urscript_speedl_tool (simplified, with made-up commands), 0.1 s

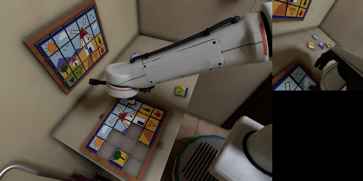R -39 533 378, 0 100 -1, 28 1 96, 67, tips 21 23 177, 33 110 178, 9 111 178, -14 57 94, -30 56 85. Base. Camera 1437, -6 79 60, 100 8 0

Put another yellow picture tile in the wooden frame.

speedl(in_tool([0.081, 0.204, -0.001, 0.00, 0.01, -0.43]), a=5)
rq_move(130)
set_thumb([0.000, 0.000, 0.000])
set_index([0.000, 0.000, 0.000])
set_middle([0.000, 0.000, 0.000])
set_ring([0.000, 0.000, 0.000])
set_little([0.000, 0.000, 0.000])
set_base([0.000, 0.000, 0.00])
